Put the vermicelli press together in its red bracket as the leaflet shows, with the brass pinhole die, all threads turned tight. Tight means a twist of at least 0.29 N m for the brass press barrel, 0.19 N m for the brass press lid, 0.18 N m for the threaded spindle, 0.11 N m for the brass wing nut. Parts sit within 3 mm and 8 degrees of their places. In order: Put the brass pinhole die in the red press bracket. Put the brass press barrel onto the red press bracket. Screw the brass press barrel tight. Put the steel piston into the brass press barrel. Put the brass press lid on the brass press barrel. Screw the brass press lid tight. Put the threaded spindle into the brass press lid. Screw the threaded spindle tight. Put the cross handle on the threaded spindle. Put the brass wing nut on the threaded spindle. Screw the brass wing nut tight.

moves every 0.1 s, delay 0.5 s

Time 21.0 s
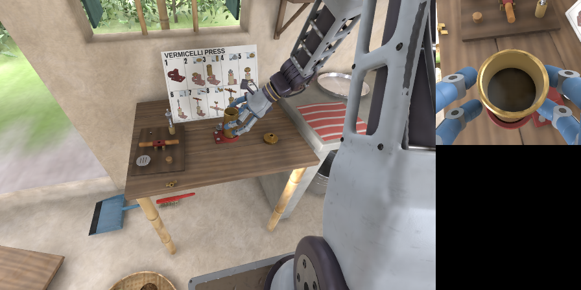C546 R510608382433575498496498600056t519464646i518536647m482536646r482464646e546489321

R497490497518463488500
R498494497513474493500
R499498498507488497500
hold
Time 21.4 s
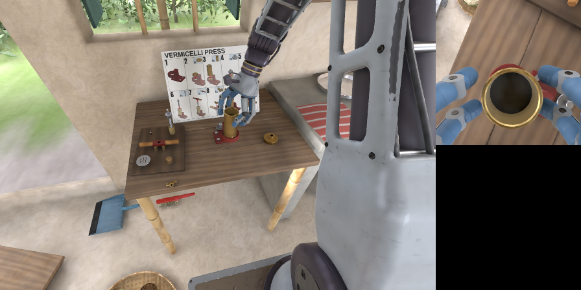C546 R511603382474594480435499576056t519464646i518536647m482536646r482464646e534487318

R500500500500500500500
hold
Rt500503500i500497500m500497500r500503500
R500501501499502500500t500506500i500493500m500494500r500506500
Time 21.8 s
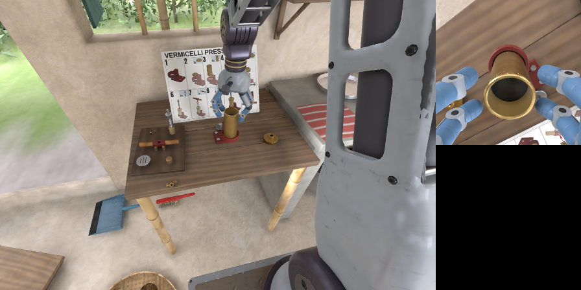C546 R510599382500600499405500531056t519464646i518536647m482536646r482464646e528481307

R500501502499504500500t500509500i500490500m500490500r500509500
R500501502500504501500t500511500i500489500m500489500r500511500
R500500500500504501500t500506499i500491498m500491498r500509499
R500500500500505500500t500499500i500499500m500500501r500499500
R500500500500512500500t500504499i500492498m500492498r500506499
